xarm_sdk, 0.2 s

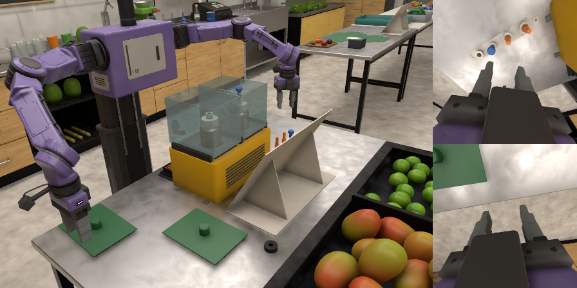R 519 -594 146, 1 0 -100, 100 0 1, 54. L 561 357 193, -1 0 -100, -65 -76 1, 42. Base. Camera 1238 -884 718, -58 68 -45, 77 64 -4
right.set_servo_cartesian([518.7, -594.2, 146.3, 179.6, 0.0, 90.2])
right.set_gripper_position(485)
left.set_servo_cartesian([560.9, 356.6, 193.1, 179.5, 0.4, -40.2])
left.set_gripper_position(383)
base.move(0.0, 0.0, 0.0)

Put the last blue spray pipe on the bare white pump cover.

right.set_servo_cartesian([518.7, -594.4, 146.0, 179.7, 0.1, 90.2])
left.set_servo_cartesian([568.7, 389.0, 136.3, 179.9, 0.2, -40.2])
base.move(0.1, 0.0, 0.0)
